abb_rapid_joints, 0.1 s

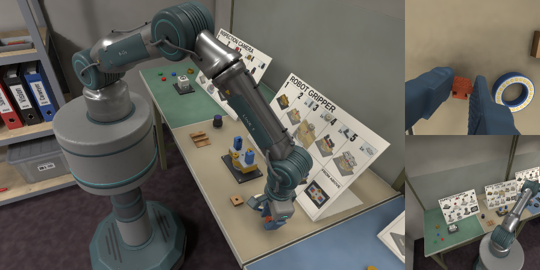R joints 62 58 77 9 52 -50, 351 -548 34, 5 16 -99, 31 94 17, 22. Torso joints 255. Base. Camera -11 -878 706, 33 70 -63, 91 -43 0
MoveAbsJ [62.4,57.6,76.9,8.8,52.3,-49.7], vmax, fine, tool0;
g_MoveTo 22.1;
Set_torso [255.0];
Set_base [0.0,0.0,0.0];

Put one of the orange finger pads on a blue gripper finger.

MoveAbsJ [62.4,57.2,76.7,8.8,52.7,-49.6], vmax, fine, tool0;
g_MoveTo 17.2;
